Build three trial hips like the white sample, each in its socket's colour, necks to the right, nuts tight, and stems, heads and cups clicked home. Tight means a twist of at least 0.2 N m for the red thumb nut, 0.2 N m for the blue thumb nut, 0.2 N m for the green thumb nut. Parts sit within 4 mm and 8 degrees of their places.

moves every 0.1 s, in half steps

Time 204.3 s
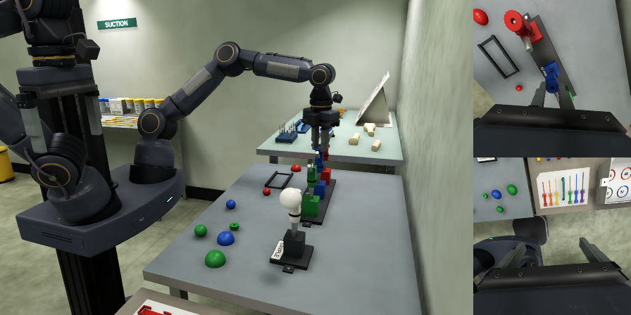C518 R424543390500600500461500408110e350497412 L562586502500600500558500418024e493514537

L498496502498616500500
L498496502500610500500
L498496500500602500500
L498496502498582500500e507514517
L498496502498546498500
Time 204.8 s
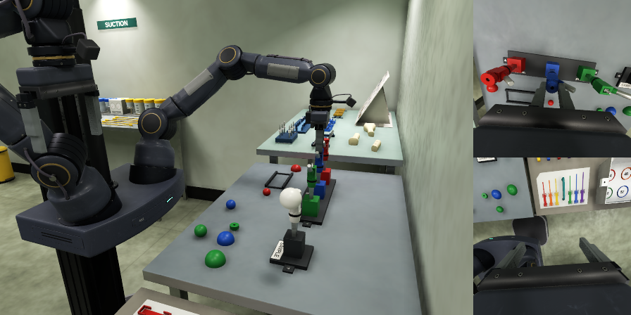C518 R424543390500600500461500408110e350497412 L562586502500600500463500407024e495517541

hold
L498496502500502500500
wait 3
L498496500500500500510
L498496502500500500508
hold
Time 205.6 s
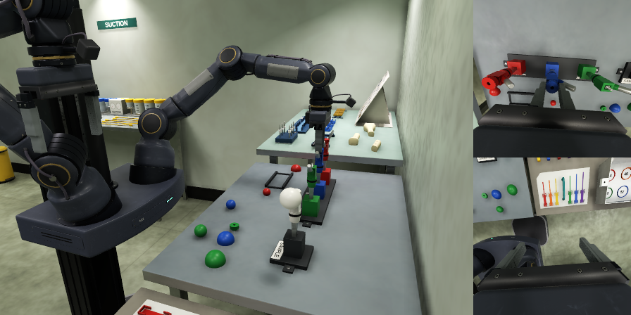C518 R424543390500600500461500408110e350497412 L562586502500600500460500408032e495517542

hold
L498498500500498500500
L498496500500476500500
L498490500500450500500
L498490500500422500500
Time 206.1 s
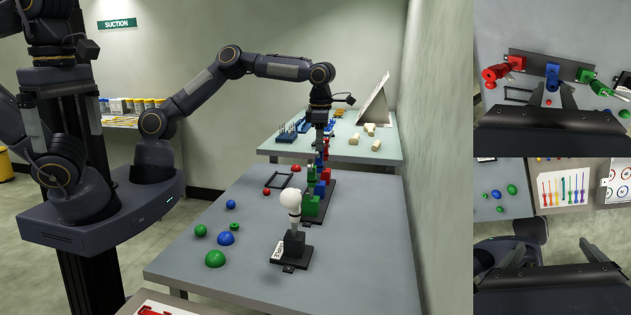C518 R424543390500600500461500408110e350497412 L562585502500600500477500403032e494517541

L498496500500398500500
L498498500500388500500
L498498502498384500500
L498498502498384500500
L498498502500384500500
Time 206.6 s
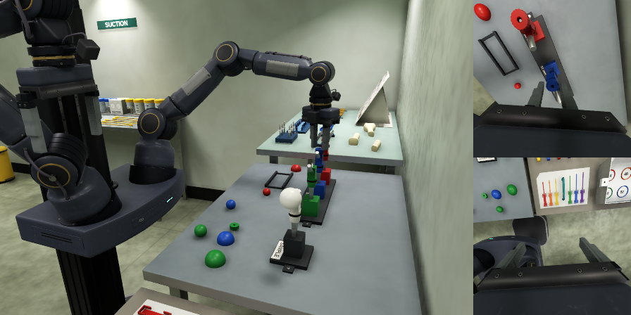C518 R424543390500600500461500408110e350497412 L562585502500600499570499429032e492514537

L498498500500386502500
L500498500500386500500
L500500502500386500500
L498498502500386500500
L498498502500384500500
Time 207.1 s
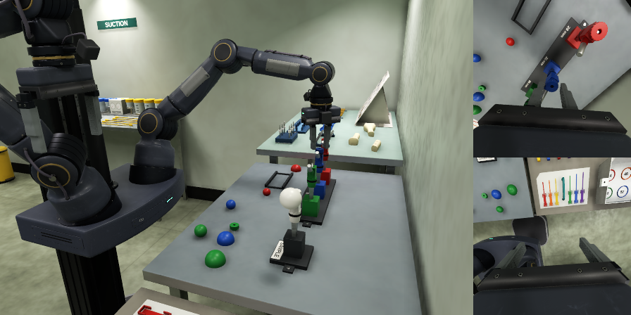C518 R424543390500600500461500408110e350497412 L562585502500600500596500528032e491512532

L498498500498386500500
L498500500498386500500
L498498502500384502500
L498498500500386502500
L498498502500384500500
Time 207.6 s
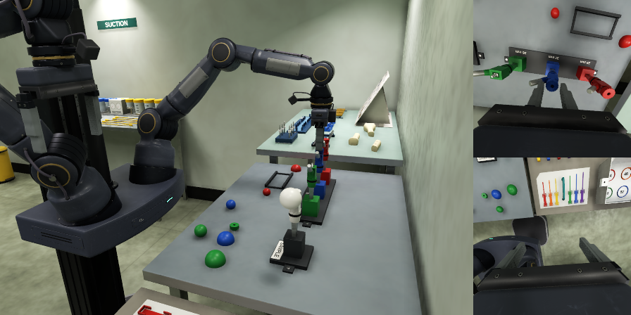C518 R424543390500600500461500408110e350497412 L562585502500600500522500598032e489510527

L498498502500386500500
L498498502498388500500
L498500500498386500500
L498500500500384500500
L498498502500384500500
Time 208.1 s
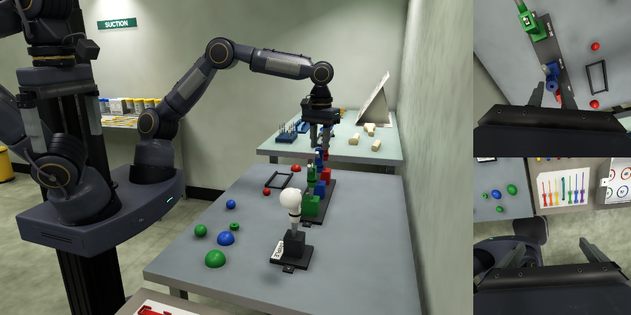C518 R424543390500600500461500408110e350497412 L562585502500600500425500566032e488509522

L498498502500386500500
L498498502500386500500
L498498500500386500500
L498498500498384500500
L498500502498382500500
